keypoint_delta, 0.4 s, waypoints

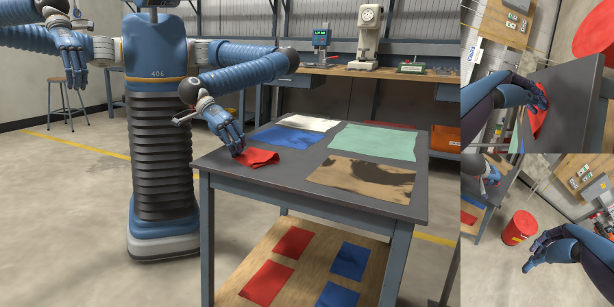R -429 131 928, 0 100 0, 60 0 -80, 30, tips 15 19 144, 23 64 142, 6 64 142, -10 65 138. L 18 322 911, 50 87 -2, -41 26 88, 0, tips 14 -40 143, 23 -46 142, 6 -46 142, -11 -42 138. Camera 1141, 1 34 94, 100 -2 0

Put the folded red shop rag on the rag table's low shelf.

R500500500497500504503500497t500499500r500500500 L500499500496502508504498492t501511501i500492500m500492500r500488500
